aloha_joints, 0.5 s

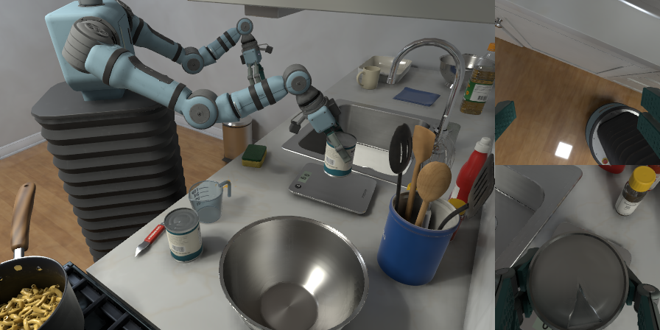R joints 54 14 58 6 -78 5, 643 -352 145, 56 -13 -82, -22 -97 0, 74. L joints 48 9 75 21 -110 161, 542 222 127, 23 -21 -95, -40 -91 11, 120. Torso joints 455. Camera 273 -1053 596, 13 82 -55, 98 -17 -2
[0.841, 0.157, 1.311, 0.368, -1.916, 2.806, 1.00, 0.945, 0.251, 1.020, 0.110, -1.365, 0.079, 0.61, 0.455]

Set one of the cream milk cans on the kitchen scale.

[0.844, 0.157, 1.305, 0.367, -1.914, 2.805, 1.00, 0.960, 0.243, 0.923, 0.099, -1.286, 0.070, 0.58, 0.455]
